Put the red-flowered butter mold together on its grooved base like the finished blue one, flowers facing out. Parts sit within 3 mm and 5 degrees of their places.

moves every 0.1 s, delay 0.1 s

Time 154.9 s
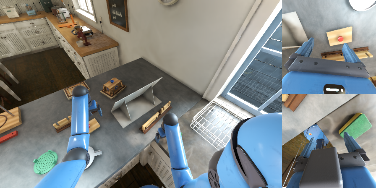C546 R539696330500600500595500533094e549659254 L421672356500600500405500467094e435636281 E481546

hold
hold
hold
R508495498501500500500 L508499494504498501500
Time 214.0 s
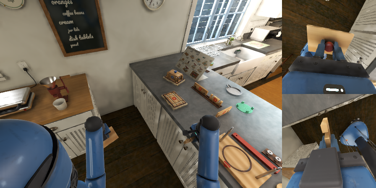C542 R580673334504598518532516406015e564653253 L444678338497597522579489561029e456661256 E522542

B531507504
B532507504
B534507505
B535508505
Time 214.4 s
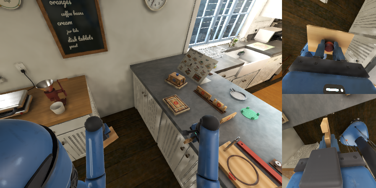C542 R580673334504598518532515406015e564653253 L444678338497597522579489561029e456661255 E522542

B536509505
B537509505
B538509506
B539509506
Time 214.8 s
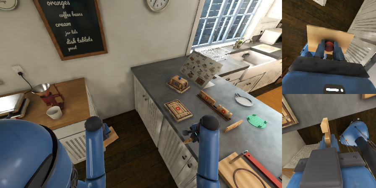C542 R580673334504598518532515406015e564653252 L444678338497597522579489561029e456661255 E522542

B539509506
B540509505
B540509505
B540509506
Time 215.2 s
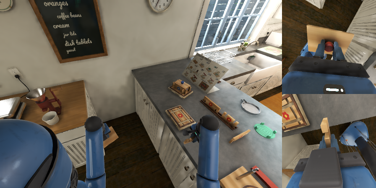C542 R580673334504598518532515406015e564653252 L444678338497597522579489561029e456661255 E522542

B539509506
B539509506
B539509506
B539509505
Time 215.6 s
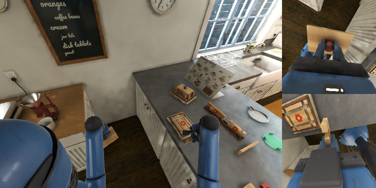C542 R580673334504598518532515406015e564653252 L444678338497597522579489561029e456661255 E522542

B538509505
B537509505
B536508505
B534508505
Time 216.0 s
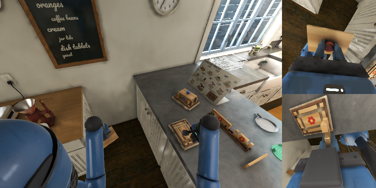C542 R580673334504598517532515406015e564653252 L444678338497597522579489561029e456661255 E522542

B533507505
B532507505
B530507504
B528507504
